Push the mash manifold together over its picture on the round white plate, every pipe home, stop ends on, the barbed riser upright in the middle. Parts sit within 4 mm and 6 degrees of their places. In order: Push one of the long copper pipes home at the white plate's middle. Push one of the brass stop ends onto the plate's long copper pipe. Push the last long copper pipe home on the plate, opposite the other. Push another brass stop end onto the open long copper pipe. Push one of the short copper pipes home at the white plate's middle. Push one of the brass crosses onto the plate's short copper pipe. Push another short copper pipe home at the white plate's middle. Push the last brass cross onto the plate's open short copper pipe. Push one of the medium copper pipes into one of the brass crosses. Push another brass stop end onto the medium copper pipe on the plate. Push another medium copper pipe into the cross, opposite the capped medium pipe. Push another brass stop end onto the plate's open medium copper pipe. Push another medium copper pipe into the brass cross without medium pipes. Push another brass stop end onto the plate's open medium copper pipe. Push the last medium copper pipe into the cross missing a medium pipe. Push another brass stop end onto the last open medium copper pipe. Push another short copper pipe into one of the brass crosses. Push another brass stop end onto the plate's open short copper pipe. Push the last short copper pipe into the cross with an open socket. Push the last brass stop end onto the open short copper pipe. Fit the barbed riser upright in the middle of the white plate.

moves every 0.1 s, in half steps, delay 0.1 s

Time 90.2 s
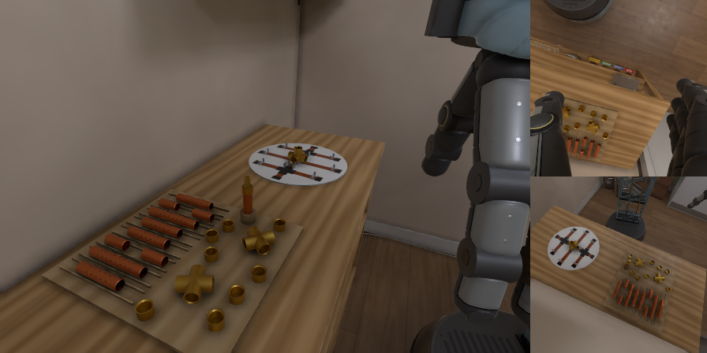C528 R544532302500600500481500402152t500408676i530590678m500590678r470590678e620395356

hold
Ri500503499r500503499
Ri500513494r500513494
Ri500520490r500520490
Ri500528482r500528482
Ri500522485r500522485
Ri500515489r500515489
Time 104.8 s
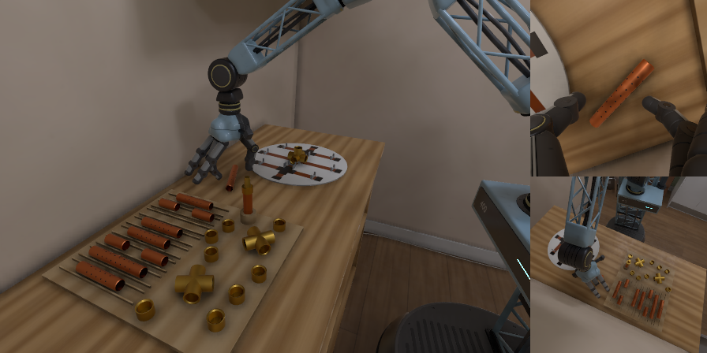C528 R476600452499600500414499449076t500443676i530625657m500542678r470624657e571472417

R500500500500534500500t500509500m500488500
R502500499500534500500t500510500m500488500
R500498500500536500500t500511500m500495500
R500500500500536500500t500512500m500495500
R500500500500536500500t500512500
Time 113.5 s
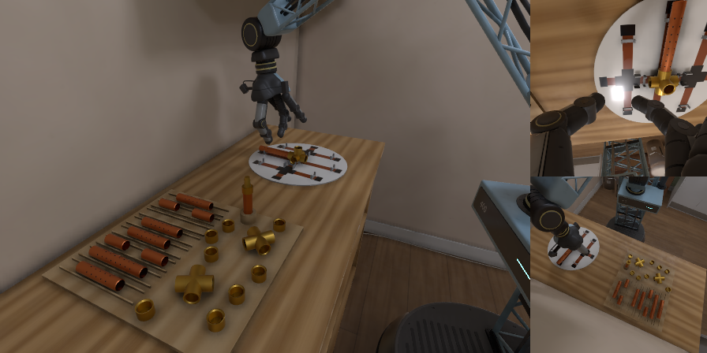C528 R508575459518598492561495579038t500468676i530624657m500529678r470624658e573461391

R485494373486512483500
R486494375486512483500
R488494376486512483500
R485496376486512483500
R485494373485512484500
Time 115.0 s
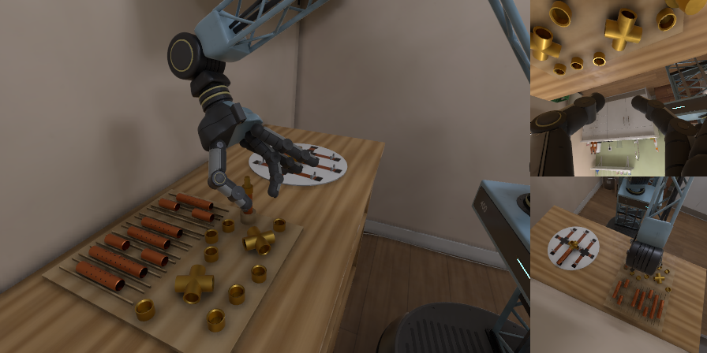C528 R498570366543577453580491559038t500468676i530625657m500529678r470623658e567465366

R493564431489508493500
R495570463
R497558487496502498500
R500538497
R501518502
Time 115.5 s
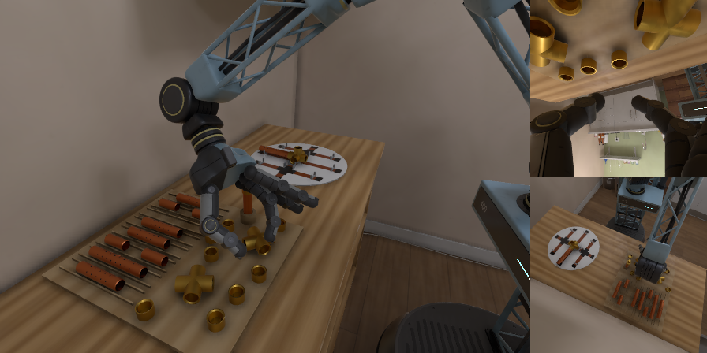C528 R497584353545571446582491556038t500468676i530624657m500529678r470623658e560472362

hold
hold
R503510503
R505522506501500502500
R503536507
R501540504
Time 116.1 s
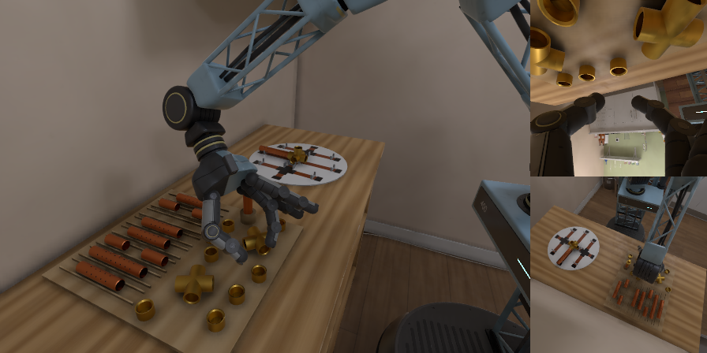C528 R497589354544572446582491556038t500468676i530624657m500529678r470623658e558474363

R501544502
R500542500
R500532500
R500520500e492510493
R500508500e498504494
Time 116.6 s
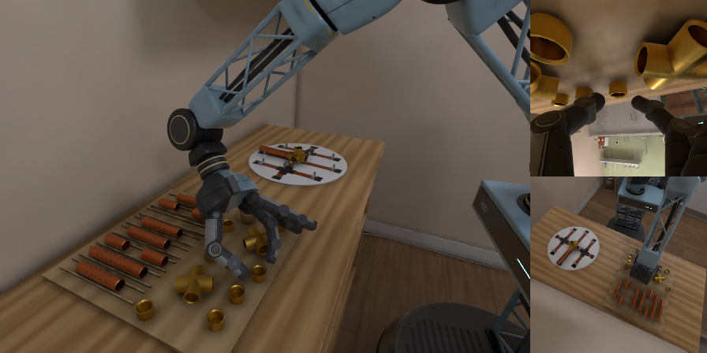C528 R497598355544572446582491556038t500468676i530624657m500529678r470623658e554478363

R500502500e500500497
Re502500499
hold
R500500500
R497504503498502501500
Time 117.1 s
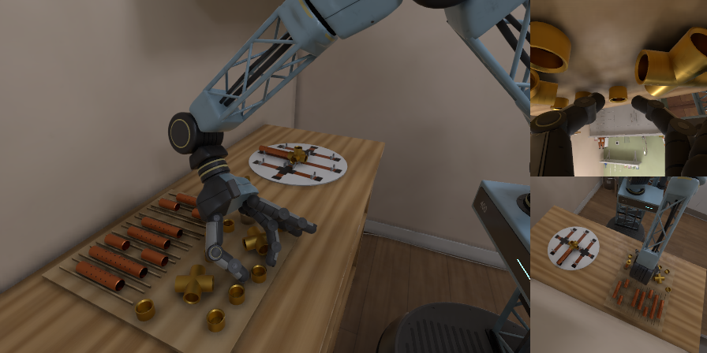C528 R498600355544572446582491556038t500468676i530624657m500529678r470623658e554479362

R497510505t500502500m500498500
R498510504t500505500m500495500
hold
Rt500505500m500495500
R501502502t500505500m500495500
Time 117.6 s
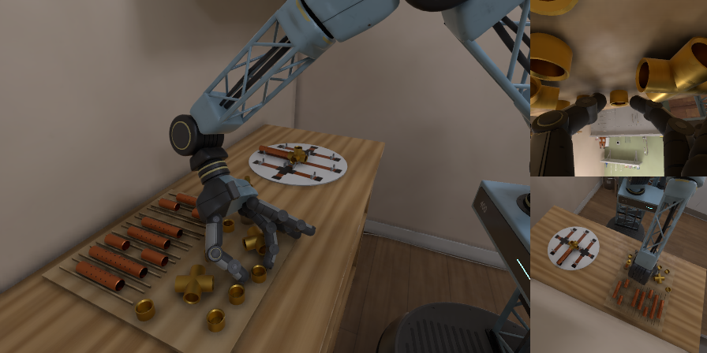C528 R497601355543572445583492555031t500471676i530624657m500526678r470623658e553480363

Rt500505500m500495500
Rt500505500m500495500
Rt500501500m500499500
Rt500506498i500497502m500491497r500499500
Rt500511496i500493506m500483493r500496503
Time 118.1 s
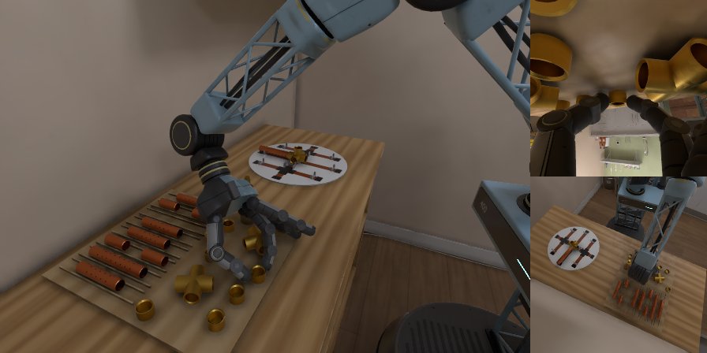C528 R497601355543572445583492555023t500475676i530624657m500521678r470623659e553480363

Rt500515495i500493506m500478491r500493506
R500496500t500509497i500492506m500489496r500493506
R500486500t500504499i500492506m500498500r500494504
R500466500t500501501i500492506m500503503r500494504
R500442500t500497503i500510492m500508506r500512490
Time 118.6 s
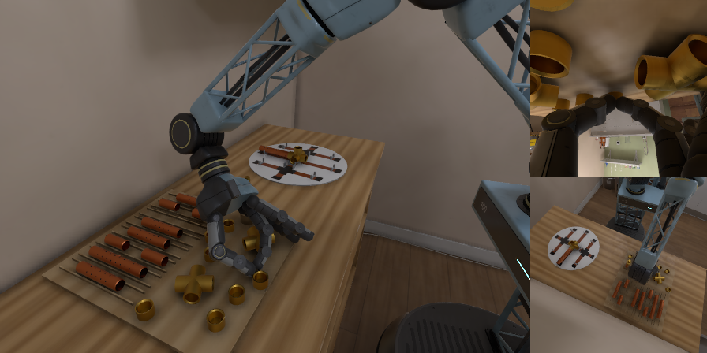C528 R497599355543572446583492555000t500485673i530614666m500506673r470611668e554479363

R500424500t500499503m500505505
R500446500t500501502m500501503
R500478500499498498500t500503501m500497501
R500500500t500505500m500495500r500502498
Rt500505500
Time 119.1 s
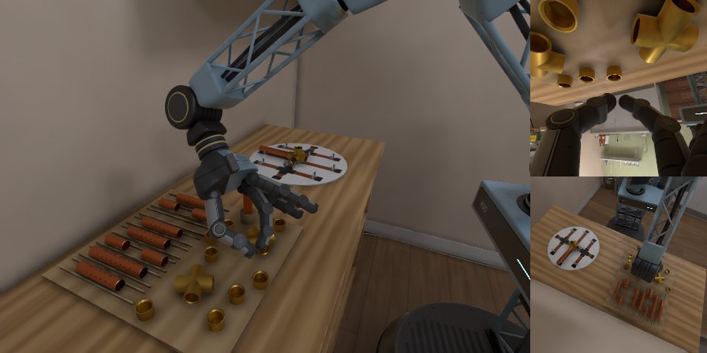C528 R497588355544572446583492556001t500485676i530624657m500510678r470624658e559473363

Rt500505500
R500498500t500501500m500500499
R500490500t500494500m500507500
R500480500t500486500m500517500
R500470500t500479500m500521500
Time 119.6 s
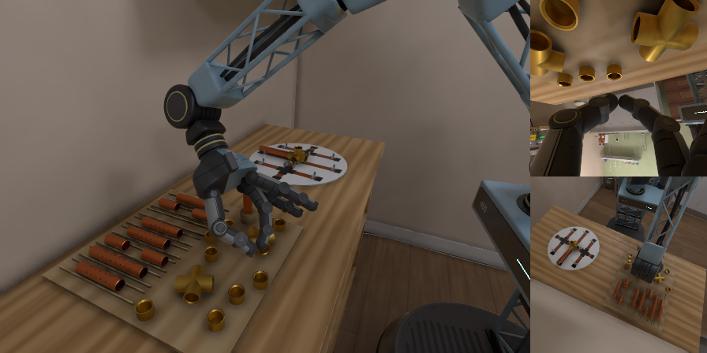C528 R497586355544572446583492556007t500483676i530624657m500514678r470624657e559473364

R500466500m500517500
R501474502
R500488500t500495499
R500498500
hold
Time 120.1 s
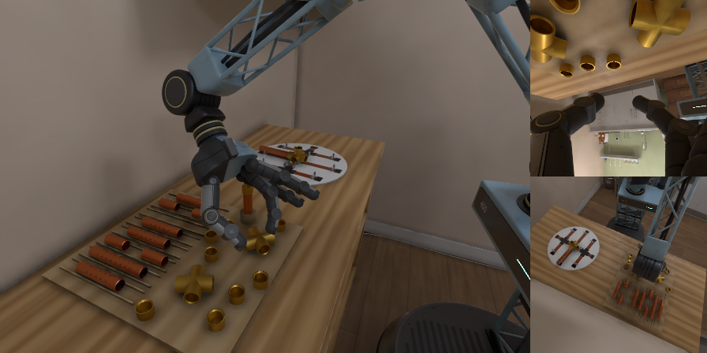C528 R497581355544572446583492556041t500467676i530624657m500531678r470624657e561471364

hold
hold
R496488498503492503500t500502500m500498499
R491478495508482507500i500499501m500494499r500499501
R482472487514462511500t500501500i500501500m500499500r500501500e505496481
R474476480521444519500t500501500i500500501m500497500r500500501e506496482
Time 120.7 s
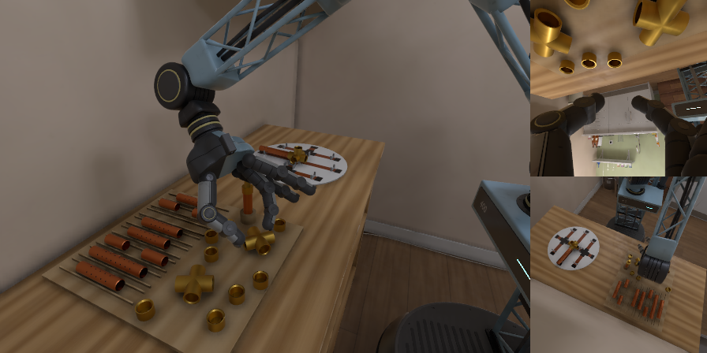C528 R496578355546575452578492563037t500468676i530624657m500528678r470624657e562470363

R466488476523430528500i500500499m500502500r500500499e509494485
R464500475522422534500i500499500r500499500e514488492
R464508475519420536500i500501499r500501499e520480489
R466508476513420538500e531472490
R466508476508418542500e542464492
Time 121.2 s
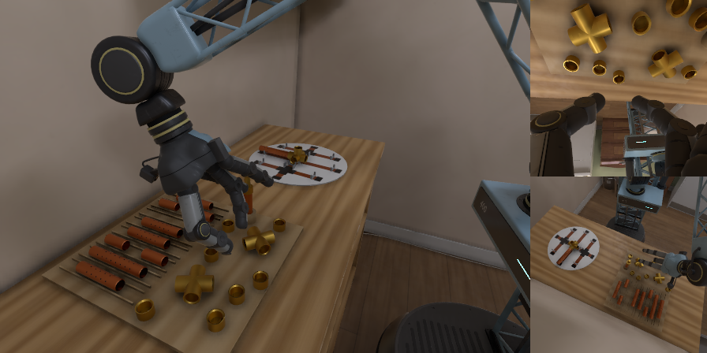C528 R486578349538593500519492598038t500468676i530625656m500530678r470625656e566467359

R465508479502418544500
R468508480496420542500
R469508481491420540500
R467510485486420540500
R469508487480420536500
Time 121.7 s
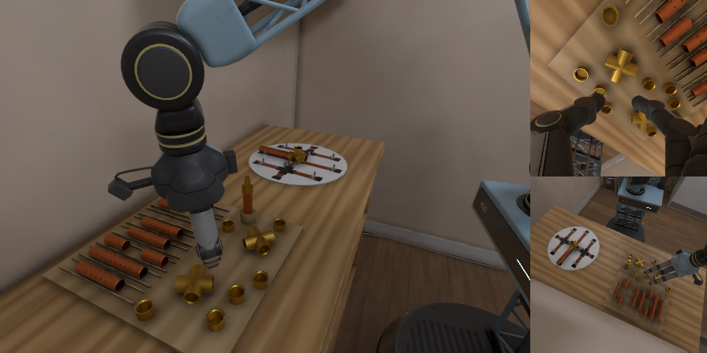C528 R477580345502600510458492590038t500468676i530625657m500530678r470625657e575459359

R470508491478430530500
R474508493479440525500
R475508492478446520500
R478508495477450516500
R476508496476452512500
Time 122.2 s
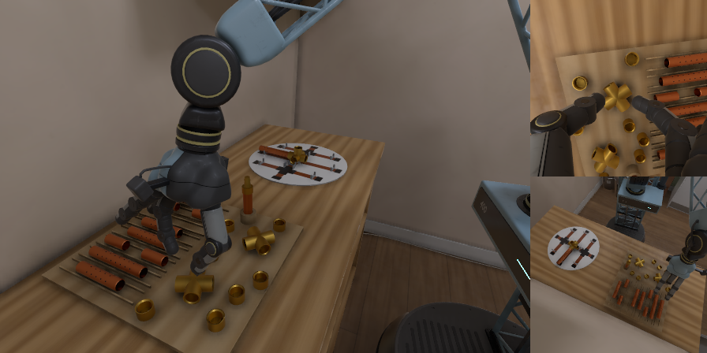C528 R469582342481597486416491554038t500468676i530625657m500530678r470625657e579455374

R476508496476452512500
R475508494475450510500
R472508494472446507500
R469510494470444504500
R467512494466440502500e428592576
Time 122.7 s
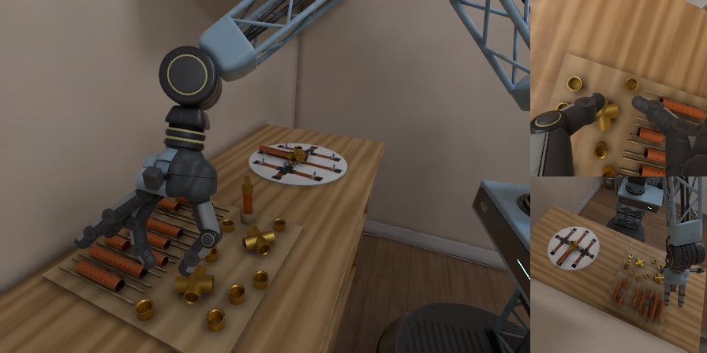C528 R462584339489589456401492508038t500468676i530625657m500530678r470625657e568468401

R462512492463436499500e416602537
R463518489465436495500e409610502
R467528491471444493500e408614479
R471534490475450492500e413618459
R476534489478456492500e421618453
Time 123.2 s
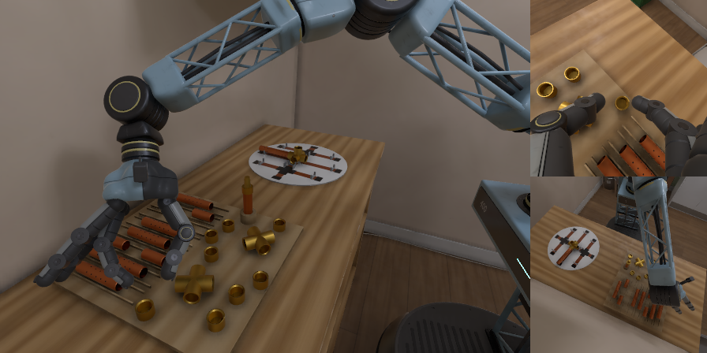C528 R454589336521574436409491460038t500468676i530625657m500530678r470625657e546495400

R481530489482464491500e436612462
R488522494487476493500e454588475
R493512498493488495500e479550486
hold
hold
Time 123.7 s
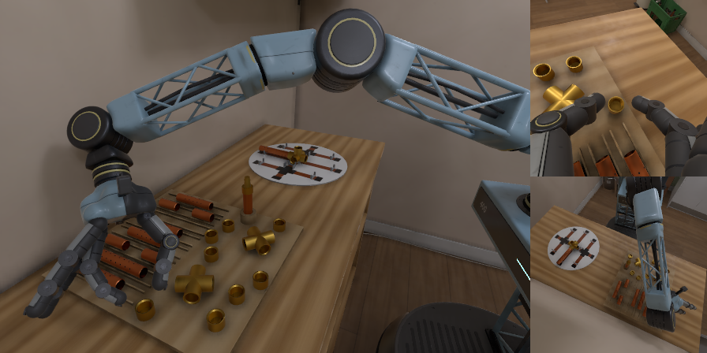C528 R452593335537567435417492444038t500468676i530625657m500530678r470625657e536513394

hold
R502510499
R504518499498500501500
R503530497
R502532499
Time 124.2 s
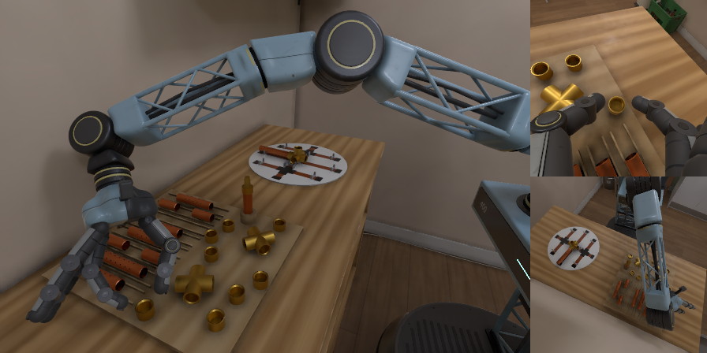C528 R452596335537567435418491444038t500468676i530625657m500530678r470625657e536513394

R500530500
R501522502t500501500m500499500
R500512500t500504500m500496500
hold
Rt500504500m500496500
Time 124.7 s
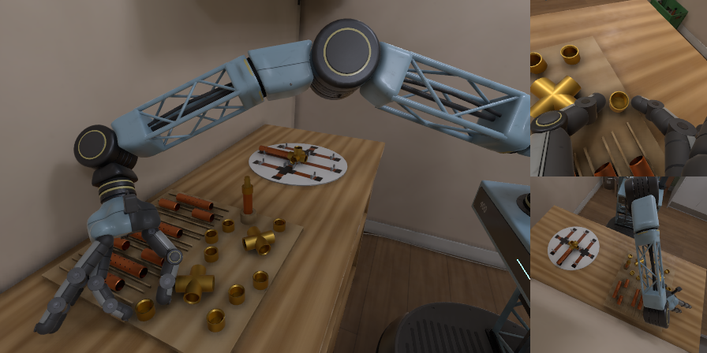C528 R452601335537566435417491444033t500470676i530625657m500527678r470625657e535516395

Rt500504500m500496500
Rt500504500m500496500
Rt500504500m500496500
Rt500504500m500496500
Rt500502500i500499501m500496499r500499501
Rt500507498i500494505m500488496r500494505
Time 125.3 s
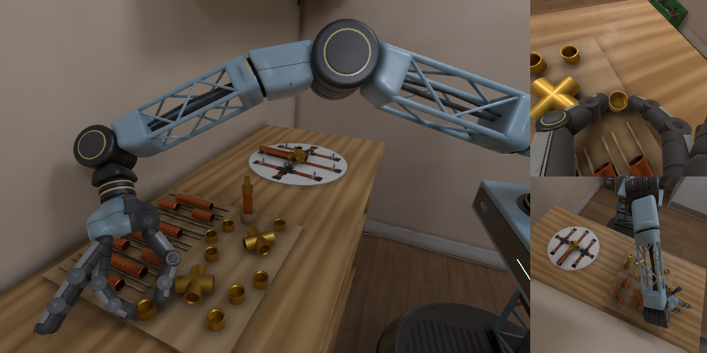C528 R452601335537567435417491444025t500474676i530625657m500523678r470625657e535516395

R500500500t500512495i500493506m500480492r500493506
R500490500t500514495i500492506m500479492r500492506
R503478503t500513496i500492506m500482494r500492506
R504456517505502503500t500508498i500492506m500489497r500492506
R509442537512508508500t500506498i500492505m500491497r500492505
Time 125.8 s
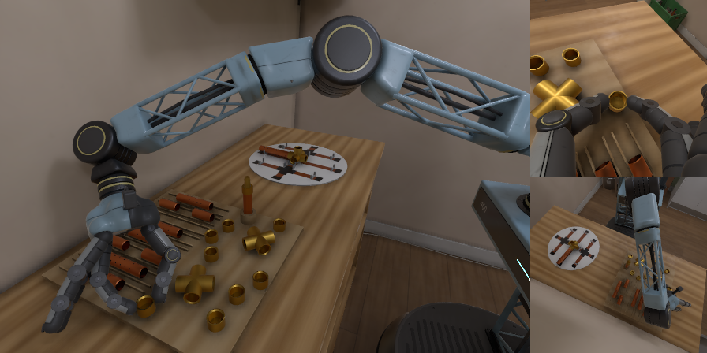C528 R453599335536567435417491444022t500476675i530615665m500521678r470615664e535515395

R514448566521514514500i500492505m500489496r500492505e554404544
R522468590529518517500t500509497i500492505m500486495r500492505e568398558
R523486605535520521500t500507498i500492505m500488496r500492505e575394545
R525492608538522521500t500509497i500492505m500486495r500492505e578390517
R526496612540524521500t500511496i500491504m500483494r500491504
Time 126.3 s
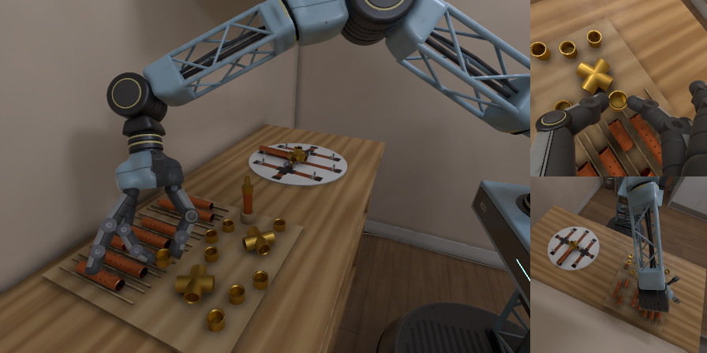C528 R457590358515586451411490456023t500475676i530602673m500521678r470602673e553486405

R526500618542524520500t500513496i500494503m500481493
R526500618545524518500t500514495i500495502m500479492r500495502
R526500615545524515500
R525502614545524515500
R525502616547524514500
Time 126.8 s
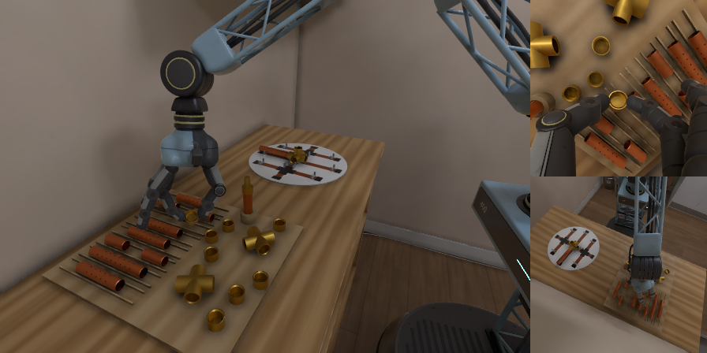C528 R463591386495598482405489471022t500476675i530595676m500521678r470595676e567469401

R523502615548526512500
R522502613549526509500
R523504615549524507500
R522506616549524507500
R521518612548526505500
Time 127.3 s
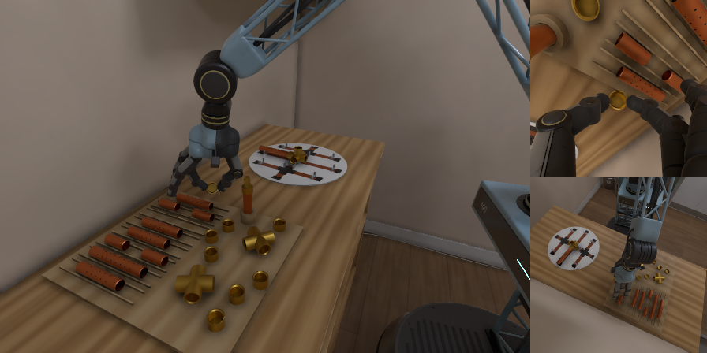C528 R469592418486596524401489488022t500476675i530595676m500521678r470594676e573460387

R520530607547524504500
R514538587540520501500
R508528558528514500500
R504516530517508499500
hold
